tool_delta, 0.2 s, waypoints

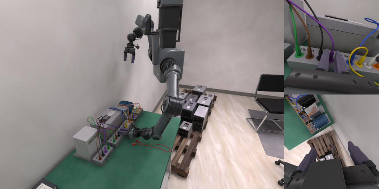R -136 334 1400, -16 98 -8, -74 -7 67, 94. L -179 752 885, -90 20 38, 39 0 92, 19. Base. Camera 817, -1 45 90, 100 2 0

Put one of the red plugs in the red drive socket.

R500500500 L502500498500500500506
